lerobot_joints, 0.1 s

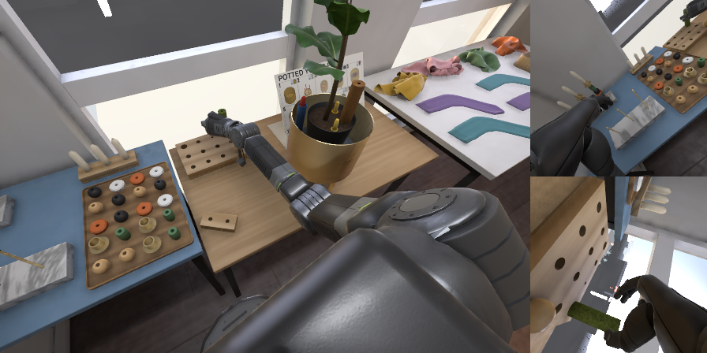R joints 32 13 -7 65 27 -24 -87, 702 -306 127, 76 -51 -40, 56 83 1, 53, tips 15 13 124, 24 80 126, 7 81 125, -10 40 66, -21 39 59. L joints 101 97 -87 121 89 -65 11, 372 403 338, 0 0 -100, -97 26 0, 96, tips 15 31 112, 21 -124 112, 4 -125 113, -13 -125 110, -29 -121 89. Torso joints 316. Base. Head -36 52. Camera 64 -43 680, 48 -37 -80, -59 -81 2
{"right_j1.pos": 32.1, "right_j2.pos": 13.4, "right_j3.pos": -7.1, "right_j4.pos": 65.2, "right_j5.pos": 27.0, "right_j6.pos": -24.1, "right_j7.pos": -87.2, "right_grip.pos": 55, "right_thumb_x.pos": 14.7, "right_thumb_y.pos": 12.8, "right_thumb_z.pos": 124.1, "right_index_x.pos": 23.9, "right_index_y.pos": 80.3, "right_index_z.pos": 125.5, "right_middle_x.pos": 6.7, "right_middle_y.pos": 80.6, "right_middle_z.pos": 124.9, "right_ring_x.pos": -9.9, "right_ring_y.pos": 40.1, "right_ring_z.pos": 66.0, "right_little_x.pos": -21.1, "right_little_y.pos": 39.5, "right_little_z.pos": 59.1, "left_j1.pos": 100.9, "left_j2.pos": 96.8, "left_j3.pos": -87.1, "left_j4.pos": 121.3, "left_j5.pos": 88.9, "left_j6.pos": -64.8, "left_j7.pos": 11.0, "left_grip.pos": 100, "left_thumb_x.pos": 14.5, "left_thumb_y.pos": 30.8, "left_thumb_z.pos": 112.4, "left_index_x.pos": 21.3, "left_index_y.pos": -124.0, "left_index_z.pos": 112.0, "left_middle_x.pos": 4.4, "left_middle_y.pos": -124.6, "left_middle_z.pos": 113.3, "left_ring_x.pos": -12.7, "left_ring_y.pos": -125.1, "left_ring_z.pos": 109.9, "left_little_x.pos": -29.3, "left_little_y.pos": -120.6, "left_little_z.pos": 88.7, "t1.pos": 316.4, "forward.pos": 0.0, "left.pos": 0.0, "turn_left.pos": 0.0, "pan.pos": -36.0, "tilt.pos": 51.8}

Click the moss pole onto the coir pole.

{"right_j1.pos": 35.6, "right_j2.pos": 15.1, "right_j3.pos": -10.5, "right_j4.pos": 57.3, "right_j5.pos": 32.3, "right_j6.pos": -19.3, "right_j7.pos": -89.7, "right_grip.pos": 55, "right_thumb_x.pos": 14.1, "right_thumb_y.pos": 12.3, "right_thumb_z.pos": 124.1, "right_index_x.pos": 23.8, "right_index_y.pos": 80.5, "right_index_z.pos": 125.5, "right_middle_x.pos": 6.7, "right_middle_y.pos": 80.6, "right_middle_z.pos": 124.9, "right_ring_x.pos": -9.9, "right_ring_y.pos": 40.0, "right_ring_z.pos": 65.9, "right_little_x.pos": -21.7, "right_little_y.pos": 39.5, "right_little_z.pos": 58.4, "left_j1.pos": 100.9, "left_j2.pos": 96.9, "left_j3.pos": -87.1, "left_j4.pos": 121.2, "left_j5.pos": 89.0, "left_j6.pos": -64.8, "left_j7.pos": 10.9, "left_grip.pos": 100, "left_thumb_x.pos": 14.5, "left_thumb_y.pos": 30.9, "left_thumb_z.pos": 112.4, "left_index_x.pos": 21.2, "left_index_y.pos": -124.3, "left_index_z.pos": 111.2, "left_middle_x.pos": 4.4, "left_middle_y.pos": -124.6, "left_middle_z.pos": 113.3, "left_ring_x.pos": -12.6, "left_ring_y.pos": -125.1, "left_ring_z.pos": 109.9, "left_little_x.pos": -29.2, "left_little_y.pos": -121.0, "left_little_z.pos": 88.4, "t1.pos": 316.4, "forward.pos": 0.0, "left.pos": -0.1, "turn_left.pos": 0.0, "pan.pos": -35.9, "tilt.pos": 51.8}
